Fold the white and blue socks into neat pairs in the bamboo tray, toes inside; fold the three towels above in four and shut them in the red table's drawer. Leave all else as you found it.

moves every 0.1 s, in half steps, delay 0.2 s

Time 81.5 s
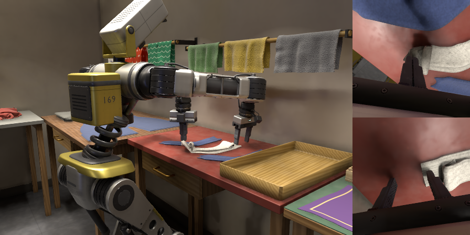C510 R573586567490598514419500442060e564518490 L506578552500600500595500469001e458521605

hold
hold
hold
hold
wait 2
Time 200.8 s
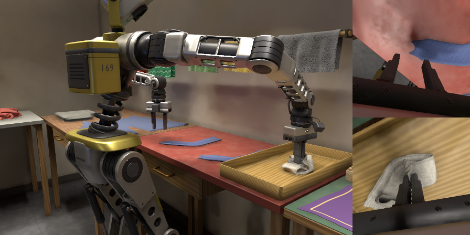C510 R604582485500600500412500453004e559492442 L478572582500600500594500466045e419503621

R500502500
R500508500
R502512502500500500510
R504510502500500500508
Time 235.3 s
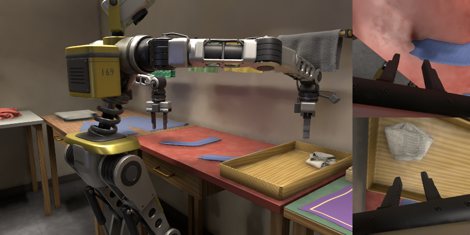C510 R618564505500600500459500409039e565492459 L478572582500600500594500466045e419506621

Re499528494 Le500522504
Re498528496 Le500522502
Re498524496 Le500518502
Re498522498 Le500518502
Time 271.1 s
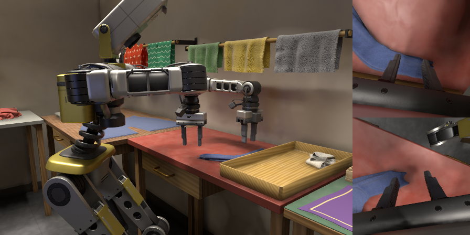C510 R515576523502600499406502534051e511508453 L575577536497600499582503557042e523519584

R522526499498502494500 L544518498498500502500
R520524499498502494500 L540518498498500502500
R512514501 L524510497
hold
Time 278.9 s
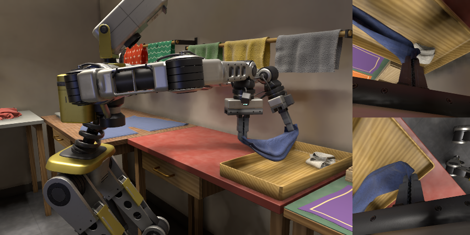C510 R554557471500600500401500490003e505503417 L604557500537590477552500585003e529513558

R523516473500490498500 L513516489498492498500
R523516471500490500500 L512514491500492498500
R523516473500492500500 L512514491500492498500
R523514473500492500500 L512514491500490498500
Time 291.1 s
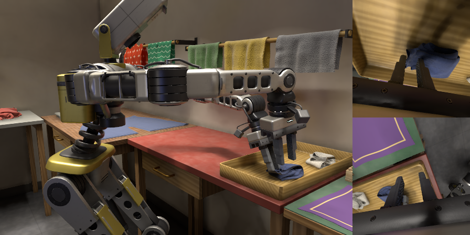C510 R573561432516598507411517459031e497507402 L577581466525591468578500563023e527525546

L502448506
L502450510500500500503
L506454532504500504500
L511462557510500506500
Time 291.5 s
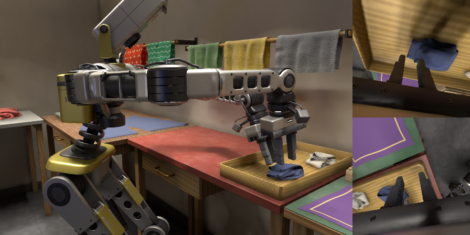C510 R573561432516598507411517459031e497507402 L576573467526591468578500563028e528520548

L513464569512500509500
L511468563510502508500
L508478538506502506500
L503492514504500502503
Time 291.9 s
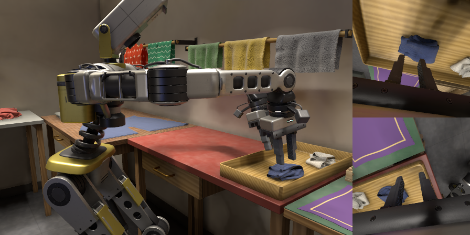C510 R573561432516598507411517459031e497507402 L578564479521594474578500563028e529515555

hold
hold
hold
hold
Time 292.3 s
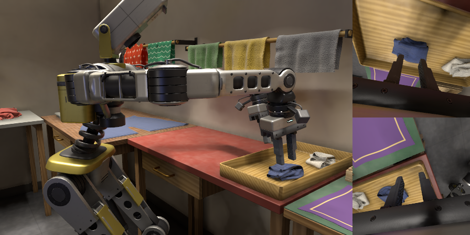C510 R573561432516598507411517459031e497507402 L579562482520595476578500563031e529515555

E505493
E520470
E542437
E563403
E578381
E582374
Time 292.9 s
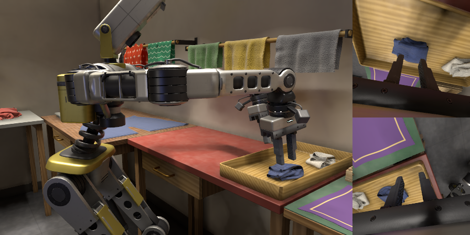C510 R573561432516598507411517459031e497507402 L579562482520595476578500563031e529515555

E575384
E558410
E535446
hold
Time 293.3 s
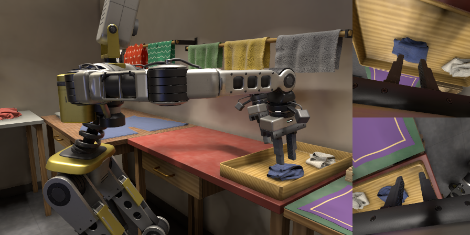C510 R573561432516598507411517459031e497507402 L579562482520595476578500563031e529515555

hold
hold
hold
hold
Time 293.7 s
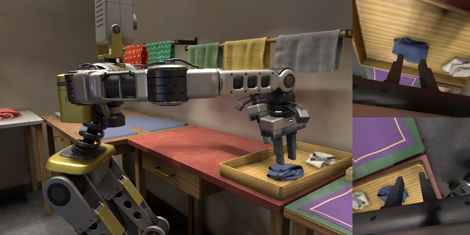C510 R573561432516598507411517459031e497507402 L579562482520595476578500563031e529515555

hold
L484500535501494503503
L468500572502490504507
L462500589504488505500
L461498587504488505503
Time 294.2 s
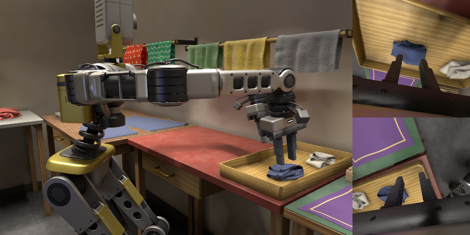C510 R573561432516598507411517459031e497507402 L576562489519595478576500566038e528515563

L461498587504488505500
L462498589504488505504
L462500589504488505500
L461500587504488505503
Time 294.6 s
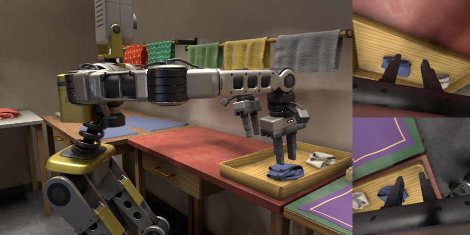C510 R573561432516598507411517459031e497507402 L568562508519597482569500572045e524515581

L461498587504488505500
L461498587504488505504
L461500587506488506500
L461500587506488506503
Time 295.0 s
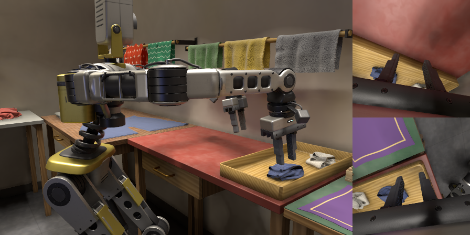C510 R573561432516598507411517459031e497507402 L559561526517597486563500578052e516514597

L461498587504488505500
L464498579504488505500e447486556
L478498550e468488532
hold
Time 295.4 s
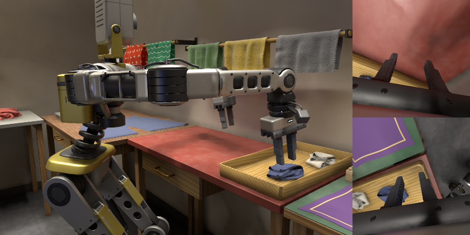C510 R573561432516598507411517459031e497507402 L551561544515598490556500583055e505513611

L500500500
hold
hold
B500500509
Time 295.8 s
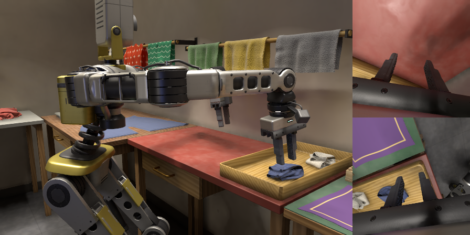C510 R573561432516598507411517459031e497508402 L550561546515598491555500584055e503512612

B500500525
R501500503 L499500502 B500500543
R501500506 L499500504 B500500556
B500500564
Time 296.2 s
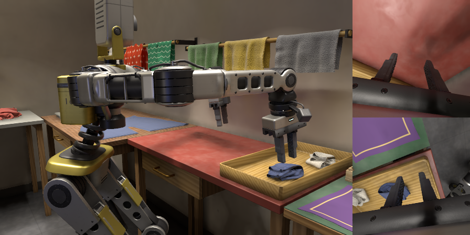C510 R576561438516598508413517455031e500508404 L548561552515599492551500586055e500512614

R500500503500498500500 L499500502500498500500 B500500566
R500500500 B500500561
R500500500500500500500 B500500550
R500500497 L501500499 B500500536
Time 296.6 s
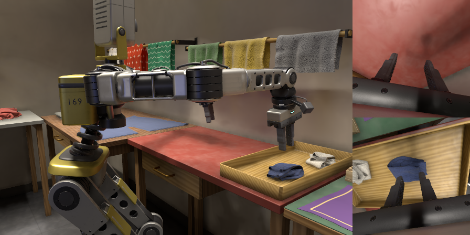C510 R586561470513598511425517437031e520508422 L535561575516599495531500595055e473512626

B500500518
R499500496
L502500496500502500500
R500500497
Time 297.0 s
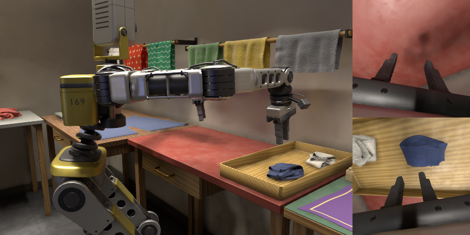C510 R588562481513599512429517432031e526508428 L530561582517598496525500597055e465512629

hold
hold
hold
E489503
E463511
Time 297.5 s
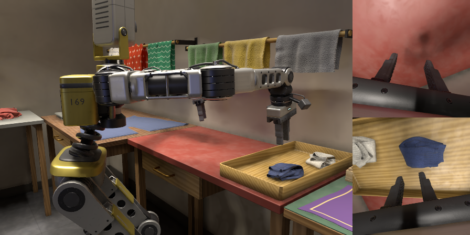C510 R588561480513598512429517432031e525508427 L530561581517598496526500597055e465512629

E429522
E398532
E381537
E382537
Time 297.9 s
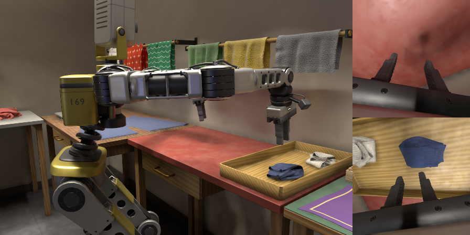C510 R588562480513598512429517432031e525508427 L530561581517598496525500597055e465512629

E401531
E434520
hold
hold
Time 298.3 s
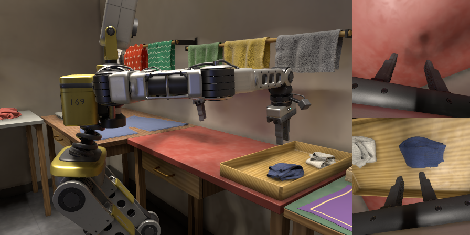C510 R588562480513598512429517432031e525508427 L530561581517598496526500597055e465512629

hold
hold
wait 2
R507502517509510495500 L512502474489504494500
R514504537519520493500 L525504447478508488500
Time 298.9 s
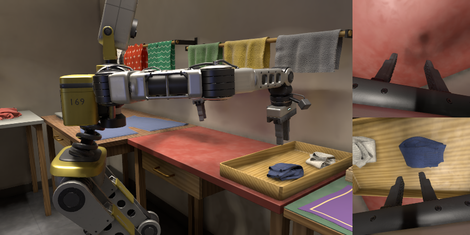C510 R588562480513598512429517432031e525508427 L530561581517598496525500597055e465512629

R518506539524524492500 L531504434474510486500
R522504536526526492503 L533502432474508486500
R523502534526526492500 L535496433474508486500
R523500532525526494500 L535494433472506485500
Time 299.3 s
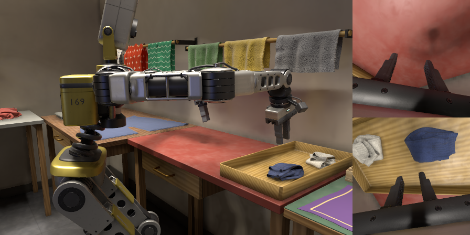C510 R591562487520595522421529446031e525511427 L535562570524595480531512594055e468515627

R523498532527524494500 L535492435472506485500
R523494532529524495500 L533488436474506486500
R521494530529524497500 L530486438474504486500
R522492528527524496500 L530484438472504485500e516514488
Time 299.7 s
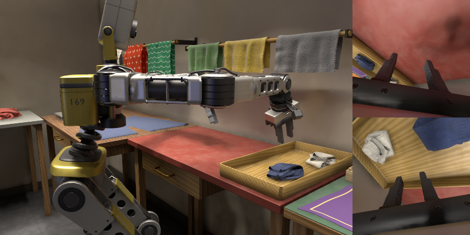C510 R596562494530588536415541468034e525514427 L543560556532586461538526589055e472519625

R522490528529524497503 L530480440472504485500e516514488
R520490528529522499500 L528478442474502486500e514516490
R520488526531522499500 L527476446474500486500e514518488
R520484526531522499500 L527474448474500486500
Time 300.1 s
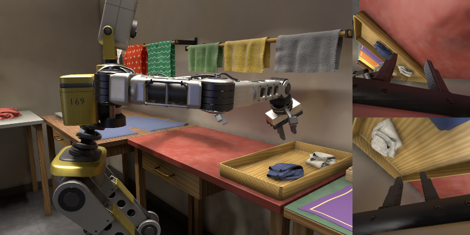C510 R600561499538580546412547490037e525516426 L549557544538575446543538582055e475521623

R519484521530522501500 L526474450472500485500
R519482521532520501500 L526472454472500485500
R517482519532520501503 L525470458474498486500
R517480517532520501500 L525468459474498486500
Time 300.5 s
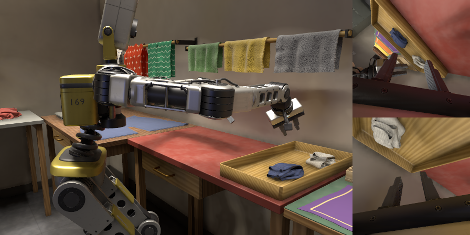C510 R605557505547567557413545518037e524520426 L555551532546556431548550572055e479527619

R516480517534518504500 L523468459474498486500
R516480515534518504500 L522468465474496488500
R516478513534518504500 L522466467474494488500
R514476512534516504500 L523466471474494488500
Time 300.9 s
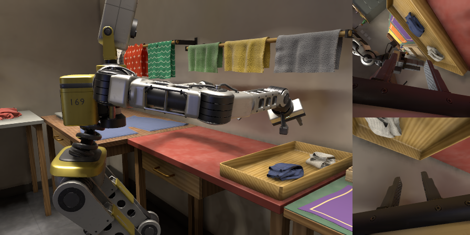C510 R608553509554553565416536541040e524524426 L560544523552537423553557563055e481532616

R513474510534516504503 L522466475476494486500
R513474508536514504500 L522466479476492486500
R513474504536514504500 L519466481474492488500
R512476502536514506500 L519466483474492488500
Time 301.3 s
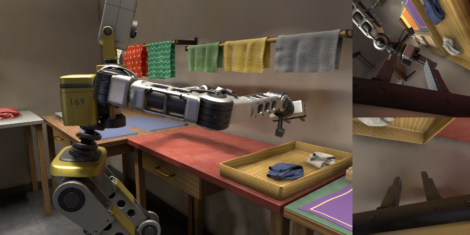C510 R611548511562538569421521558043e523527426 L565537517558517420556563554055e484536612

R510472502536512504500 L520468487476490488500
R510474500536512504500 L520468491476490488500
R511474498538512506500 L519470493475490490500
R509472495538510506503 L519470497477488490500
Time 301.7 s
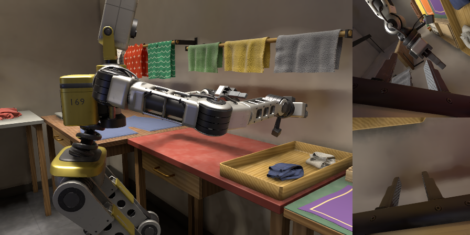C510 R614542511567521571427501569043e522531425 L569530514564497423558567545055e485544606

R507472493538508504500 L518472501478486488500
R506472491536508504500 L517474505476486488500
R506474489536508504500 L515474507475486490500
R504474487538508504500 L513476508477486490500
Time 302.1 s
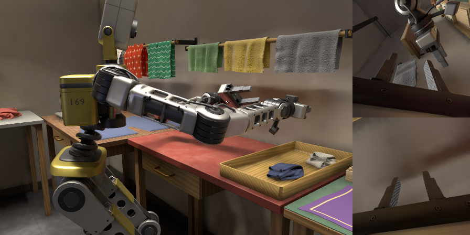C510 R616536510572504570433479571046e520537427 L573524513569479431560570539055e483558595

R505472485538506504500 L513480510477484490500
R503474484538504504503 L512480514477484490500
R501474482538504502500 L512482516479484493500
R499476482538504502500e491516503 L509484518479482493500
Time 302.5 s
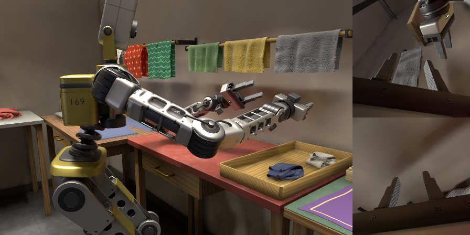C510 R617530508575488565437458565046e518544428 L576519515574463443561572533055e480568582

R499474480538502502500e493514503 L509488520479482493500
R498476477538502502500e494510499 L507490521479482493500
R498476473538502502500e494508497 L504490523479482493500
R496478473538500500503e494508499 L502492525479480493500
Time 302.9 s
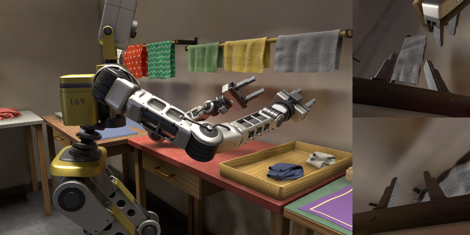C510 R616525504577474559439442554049e517546428 L578516519577452457562573530055e477572572

R494478473538498500500 L502496527479480493500
R494480473538498500500 L500500526481480495500
R493480468539498498500 L498502526481478495500
R491484470535498498500 L496502526483480495500
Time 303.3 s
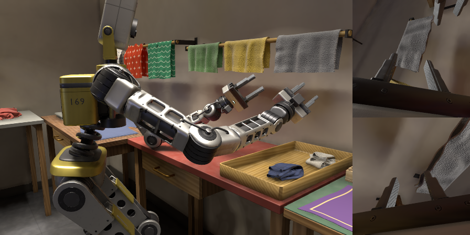C510 R615520497577458548440427532052e515548428 L579514525579442479562574527055e473576558

R495490481520500499500 L497502516488488496500e496502485
R499494494 Le504500513
R500498500 Le510498528
Le511496532
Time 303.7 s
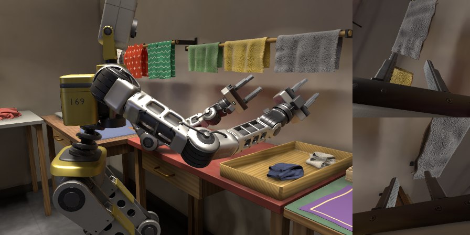C510 R614517492576448539439422516052e514550428 L578515529579438494561575526055e472577553

Le513494534
R497498493508498499503 L497500506498496500500e508496526
R493492481523498498500 L493504517490486498500
R489488468533496495500 L490508525485480495500
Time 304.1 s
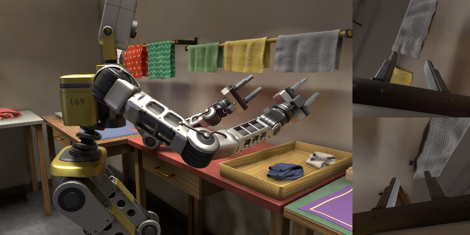C510 R614517492576448539439422516053e514550428 L578515529579438495561575527055e474576560

R486486463535496496500 L489512529483478495500
R489488470529496497500 L490512525486482498500
R494492485517498497500 L494506513492490499500
L497500504
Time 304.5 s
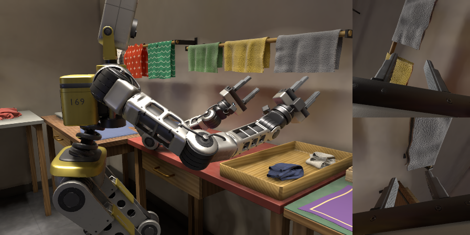C510 R612514486574439528437422497055e513552428 L576517534577437512559576527055e472577555

hold
hold
hold
hold
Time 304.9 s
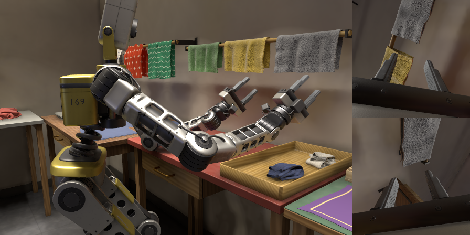C510 R611514485573437526436423492055e513552428 L575517535576437515558577527055e472577555

Le510496524
L500498500e522488550
Le530480566
Le534474566
Le536468565
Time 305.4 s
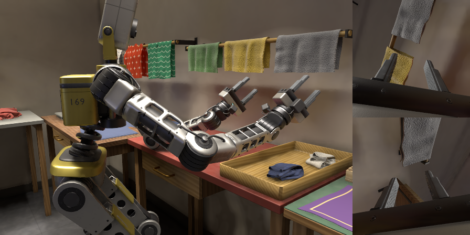C510 R611514485573437526436423493055e513552428 L575517535576437515558577527055e474576560

Le539462561
Le539456557
Le538450551
L500500498e539444545
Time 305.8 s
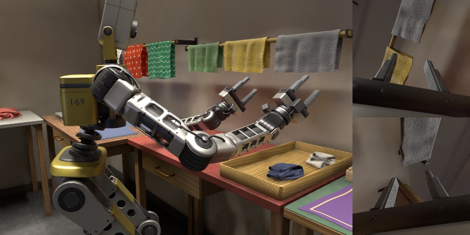C510 R611514485573437526436423493055e513552428 L575517535576437515558577527055e484567577

Le538440541
Le537438534
Le536434528
Le535432522
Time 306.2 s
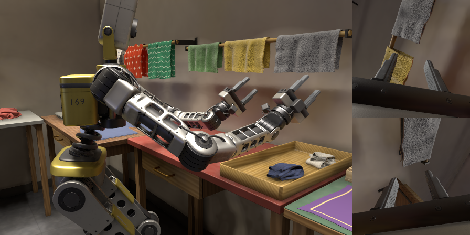C510 R611514485573437526436423493055e513552428 L575517535576437515558577527055e490558584

Le534430516
Le533430507
Le526442500
L500500500
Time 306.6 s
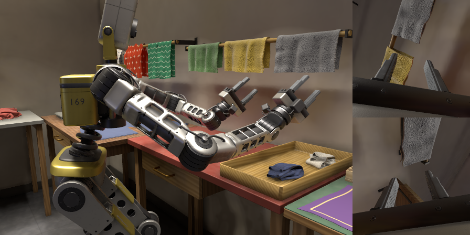C510 R611514485573437526436423493055e513552428 L575517535576437515558577527055e499540589

hold
hold
hold
R515488509 L525486496
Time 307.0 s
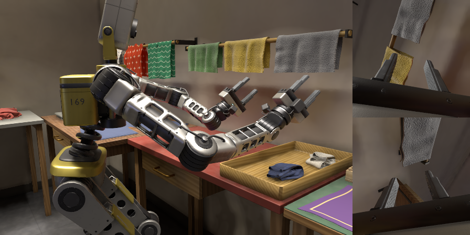C510 R611514485573437526436423493055e513552428 L575517535576437515558577527055e500536589

R529478519 L548472494
R537472524500498500500 L560468494500498500500
R537474522 L558468493e520476467
R537474520 L558468491e520474465
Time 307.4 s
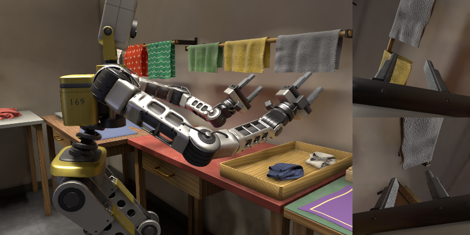C510 R616510488573436526436424492055e517548433 L584512534576437516558577527055e503534585

R537474520 L556470493
R530478517 L543476499
R522480512 L528480503
R521484507 L520482503
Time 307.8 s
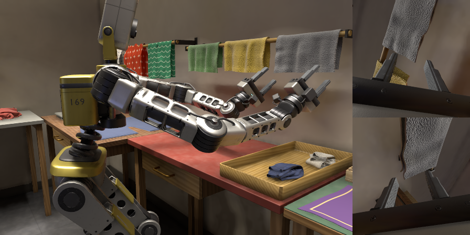C510 R624505492572436526436424492055e522541441 L595506533576436516558576527055e506529578

R521484506 L520482503
R519484507 L519482505
R517484507 L517484505
R511490506 L512490502
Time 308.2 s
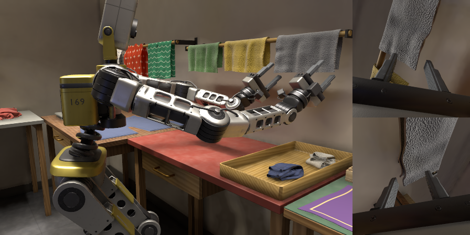C510 R628501493573436526436424492055e525536445 L599502534576437516558577527055e507527576

hold
hold
R500500500500500500489 L500500500500500500489
hold
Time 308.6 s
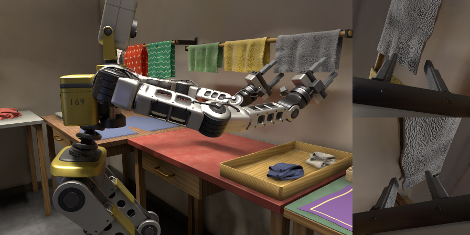C510 R630500494573436526436424492055e525535447 L601501534576437516558577527055e508526575

hold
hold
R500498500500500500489 L500500500500500500489
hold
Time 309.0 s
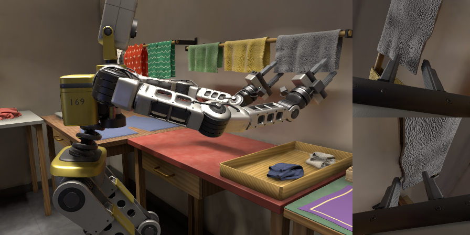C510 R630500494573437526436424492044e525535447 L601501534576437516558577527044e508526575

hold
hold
R500500500500500500490 L500500500500500500489
hold
hold
